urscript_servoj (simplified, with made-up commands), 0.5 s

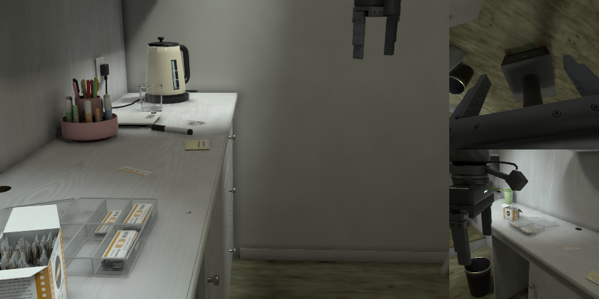R joints 9 15 0 102 0 63 -9, 566 -79 245, 0 0 -100, 0 -100 0, 110. Camera -20 871 332, 72 -63 -28, -66 -75 -1
servoj([0.1571, 0.2642, 0.0063, 1.7804, -0.0019, 1.0969, -0.1500])
rq_move(0)

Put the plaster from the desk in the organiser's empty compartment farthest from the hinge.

servoj([0.1156, 0.2900, 0.0396, 1.7486, -0.0246, 1.0716, -0.1777])
rq_move(93)
